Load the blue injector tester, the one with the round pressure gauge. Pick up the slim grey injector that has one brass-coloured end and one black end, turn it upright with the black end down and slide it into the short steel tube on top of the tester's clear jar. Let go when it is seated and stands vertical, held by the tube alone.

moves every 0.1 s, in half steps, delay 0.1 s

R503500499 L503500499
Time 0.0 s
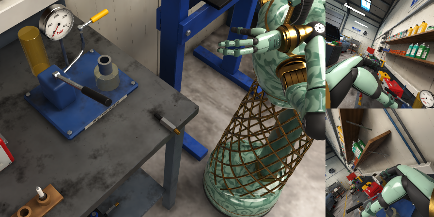C555 R504661493475508404403491525080t513490603i518589604m503590605e580681559 L541653409410524536542528586081t513510603i520411604m505411605e591674365

hold
Li501500500
Lm501500500
Li502500500m502500500
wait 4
L500502500t500499500i500501500m500501500
L483510504495500496500t500491501i500512501m500509500
L464522510490498488500t500489501i500515501m500512500
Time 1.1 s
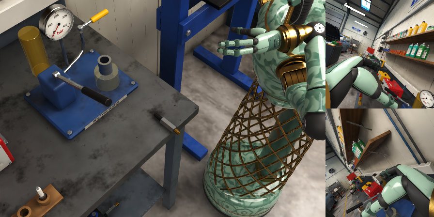C555 R504661493475508404403491524080t513490603i518589604m503590605e580681559 L541653409410524536542528586081t513510603i520411604m505411605e591674365

L445536515486498482500t500485501i500513501m500512500
L431550518481498478500t500488500i500511500m500512500
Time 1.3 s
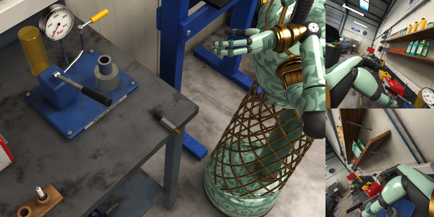C555 R505661493475508404403491524080t513490603i518589604m503590605e580681559 L537656410411530534543529586072t513504604i520421605m505418605e589673366

L428566520475496471500t500488500i500504500m500512500
L433580519472496468500t500495500i500503500m500505500
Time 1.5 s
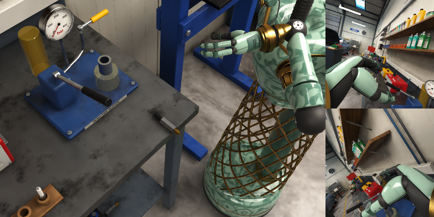C555 R504661493475508404403491525080t513490603i518589604m503590605e580681559 L529661412413539531544532584057t513496605i520427606m505424605e585672368

L444592517472496468500t500495500i500504500m500505500
L456600513472496466500t500491499i500505499m500504499
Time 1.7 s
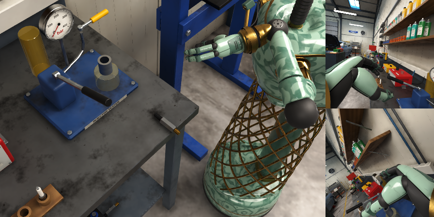C555 R504661493475508404403491525080t513490603i518589604m503590605e580681559 L521670414419553524547535581047t513490605i520430606m505431605e580670370

L469606509472496466500t500498500i500502500m500503500e457494528
L479608505474496468500t500490499i500505500m500506499e462492533
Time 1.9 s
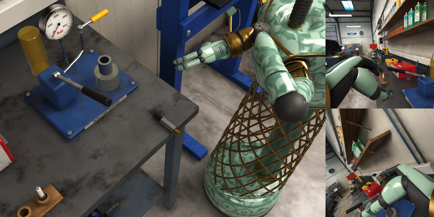C555 R504661493475508404403491525080t513490603i518589604m503590605e580681559 L515682416426565517550537578043t513488604i520433605m505432605e574670374

L489610500477496472500t500503500i500499500m500500501e464496533
R505500498 L496612499478496472500m500499500e461498534
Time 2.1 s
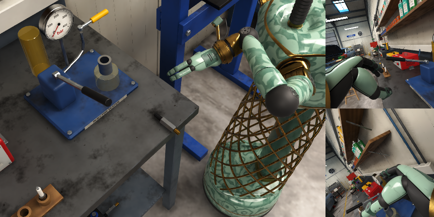C555 R504661493475508404403491525080t513490603i518589604m503590605e580681559 L513694416434575508554539575038t513485604i520434605m505434605e570669377

L504612495478498472500i500498500e458504537
L507610492480498475500
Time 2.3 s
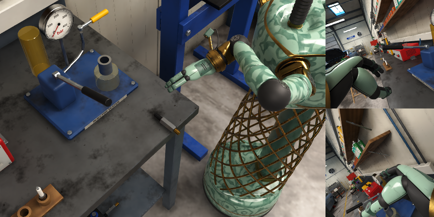C555 R504661493475508404403491525080t513490603i518589604m503590605e580681559 L512707416442582500557540572038t513485604i520434605m505435605e566668381

L509608488483496478500
L508604484486498482500
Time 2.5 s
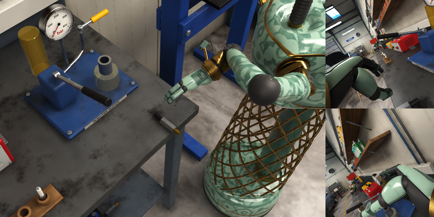C555 R504661493475508404403491525080t513490603i518589604m503590605e580681559 L513720415451587493560540569042t513488604i520433605m505434605e561670385

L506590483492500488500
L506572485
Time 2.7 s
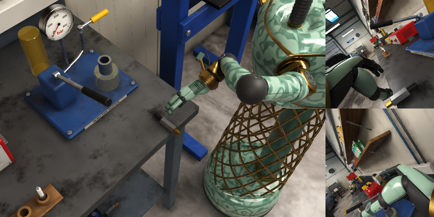C555 R504661494475508404403491525080t513490603i518589604m503590605e580681559 L514732413457589487562540568042t513488604i520433605m505433605e555674388

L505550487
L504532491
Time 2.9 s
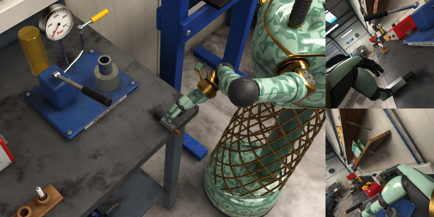C555 R504661493475508404403491524080t513490603i518589604m503590605e580681559 L514740412459590486563539567042t513488604i520433605m505433605e552679389

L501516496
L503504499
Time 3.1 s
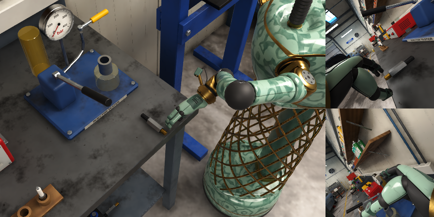C555 R504661493475508404403491524080t513490603i518589604m503590605e580681559 L514744411459590486563539567042t513488604i520433605m505433605e551681389

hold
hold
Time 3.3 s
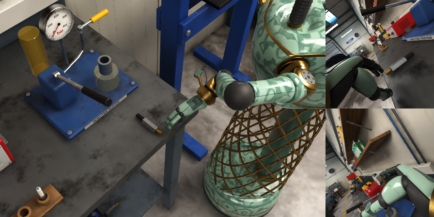C555 R504661493475508404403491524080t513490603i518589604m503590605e580681559 L514745411459590486563539567042t513488604i520433605m505433605e551681389

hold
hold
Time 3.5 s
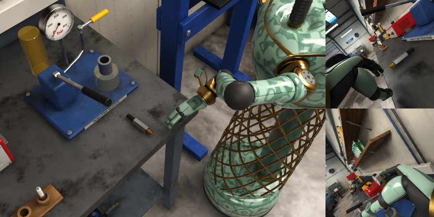C555 R504661493475508404403491524080t513490603i518589604m503590605e580681559 L514745411459590486563539567042t513488604i520433605m505433605e551681389

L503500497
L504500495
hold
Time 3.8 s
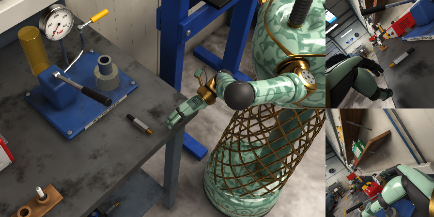C555 R504661493475508404403491524080t513490603i518589604m503590605e580681559 L514745411459590486563539567042t513488604i520433605m505433605e551681389

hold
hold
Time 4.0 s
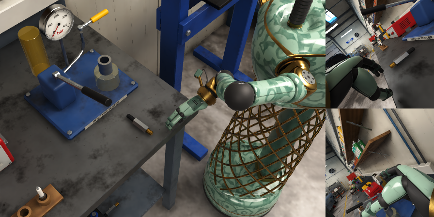C555 R504661493475508404403491524080t513490603i518589604m503590605e580681559 L515745410459590486563539567042t513488604i520433605m505433605e551681389

L494488498502500501500
L484476498503500503500
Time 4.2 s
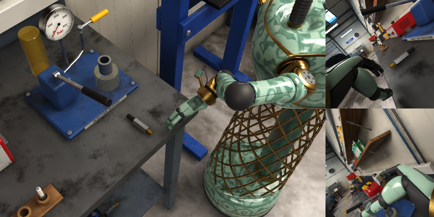C555 R504661493475508404403491524080t513490603i518589604m503590605e580681559 L514744410459590486563539567042t513488604i520433605m505433605e551681389

L470474495508500507500e514496480
L454480491514502509500
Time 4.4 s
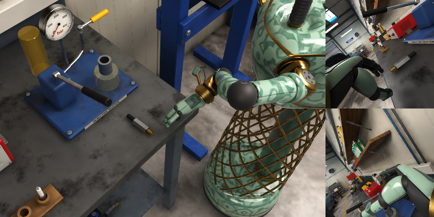C555 R504661493475508404403491524080t513490603i518589604m503590605e580681559 L512741410457590488562539568042t513488604i520433605m505433605e552680388

L442490490515504512500
L439504492513504511500
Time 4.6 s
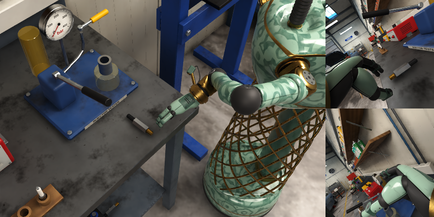C555 R505661493475508404403491524080t513490603i518589604m503590605e580681559 L505739410454588493561537570042t513488604i520433605m505433605e554680385

L449516493510502508500
L463524496
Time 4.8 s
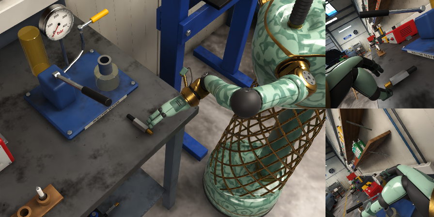C555 R504661493475508404403491524080t513490603i518589604m503590605e580681559 L498740409451587498561536571042t513488604i520433605m505433605e554681384

L477526500
L485520499
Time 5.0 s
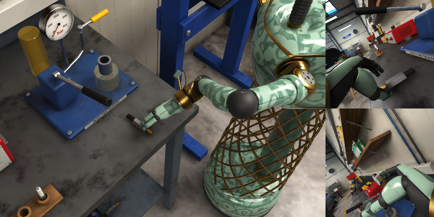C555 R504661493475508404403491524080t513490603i518589604m503590605e580681559 L494743409450587499561536571042t513488604i520433605m505433605e553683385

L494512498
hold
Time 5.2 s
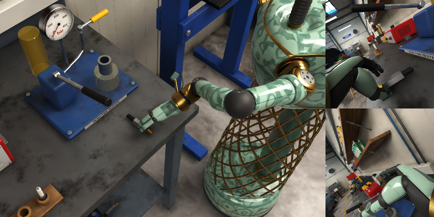C555 R504661493475508404403491525080t513490603i518589604m503590605e580681559 L493745409450587499561536571042t513488604i520433605m505433605e552685386

hold
hold
L499514497500502500500t500495500i500504500m500504500
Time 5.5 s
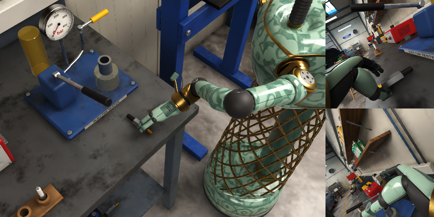C555 R504661493475508404403491524080t513490603i518589604m503590605e580681559 L493745409450586499561536571042t513488604i520433605m505433605e551685386

L493526497t500494500i500505500m500505500
L492524499i500505500
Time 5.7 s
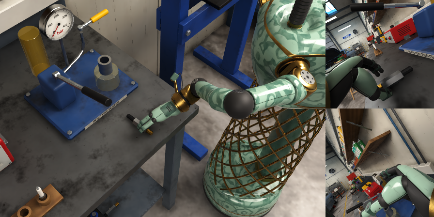C555 R505661493475508404403491524080t513490603i518589604m503590605e580681559 L493746409450586499561536570041t513487604i520434605m505434605e551686386

L494520498t499497500i500505500m500505500
L495520496t499499501i500505500m500504500
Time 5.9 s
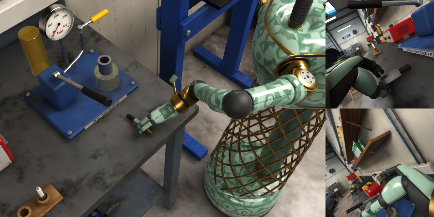C555 R505661494475508404403491524080t513490603i518589604m503590605e580681559 L492748409450586499561536570030t514480604i520437605m505438605e550687387

L494518493t498500501i500505500m500505500
L494518493i500505500m500505500
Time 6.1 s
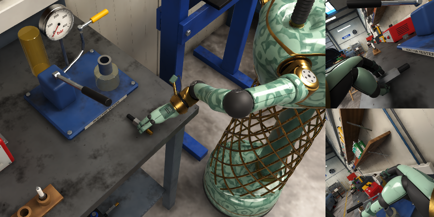C555 R506661494475508404403491524080t513490603i518589604m503590605e580681559 L492749410449586499561536570023t515476603i520440605m505440605e550688387

Lt497507502i500505500m500499500
L498516495t498500501i500504499m500503499
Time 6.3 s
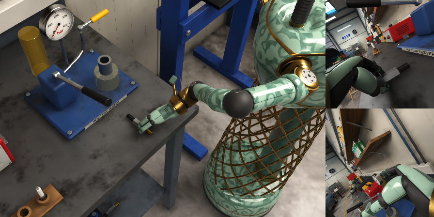C555 R505661494475508404403491524080t513490603i518589604m503590605e580680559 L491749409449586500561536570019t516473603i520442606m505442605e550688387

L500516496501500498500t499484495i499512496m500511496
Lt501471486i497519493m499519492
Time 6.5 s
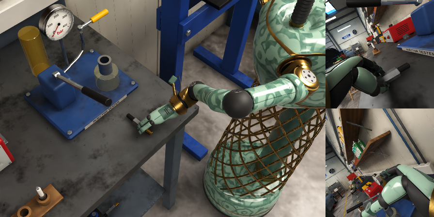C555 R505661494475508404403491524080t513490603i518589604m503590605e580680559 L491749409449586500561536570018t516473603i520443606m505441605e550688387

Lt502468482i497521491m499520490
Lt502468482i497523491m499521490
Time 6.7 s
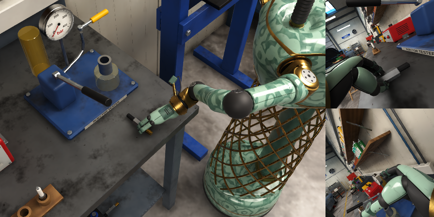C555 R505661494475508404403491524080t513490603i518589604m503590605e580680559 L491749409449586500561536570015t516471602i520443605m506443605e550688387

L500512496
hold
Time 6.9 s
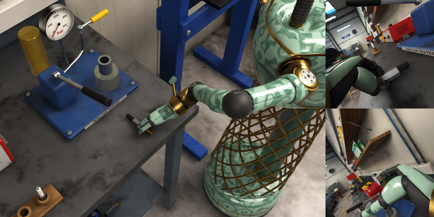C555 R505661493475508404403491524080t513490603i518589604m503590605e580680558 L491750409449586500561536570014t517470602i521444605m507443604e550688387

hold
L498510499
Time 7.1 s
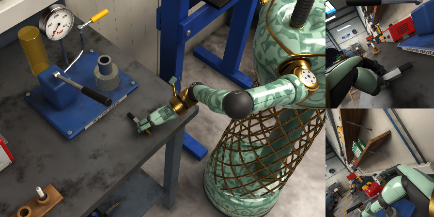C555 R505661493475508404403491524080t513490603i518589604m503590605e580680559 L491750409449586500561536570014t518470602i526445605m511443605e550688387

L499506497
L501502498
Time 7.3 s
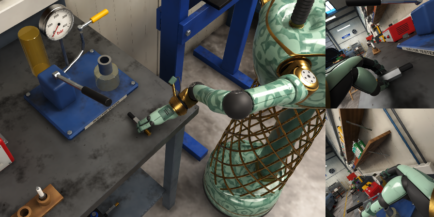C555 R505661493475508404403491524080t513490603i518589604m503590605e580681559 L491749409450586500561536570014t517470602i526445605m511443605e550688387

L501496498
L503484497t503467480m494522489
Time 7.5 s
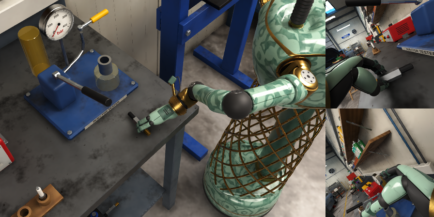C555 R504661493475508404403491524080t513490603i518589604m503590605e580681559 L491749409450587500562536570014t516471603i526446605m511443605e550688387

L507470498
L509460499t506471485i492516494m497519491
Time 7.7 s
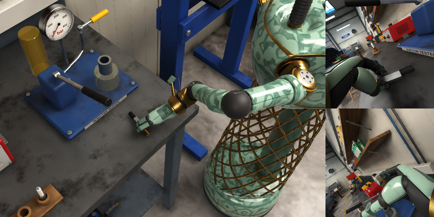C555 R504661493475508404403491525080t513490603i518589604m503590605e580681559 L490748409450587500562535570014t513472603i525447605m508443605e550687387

L509462499t506477489i493512495m505512494
L507478498t503479490m505512494
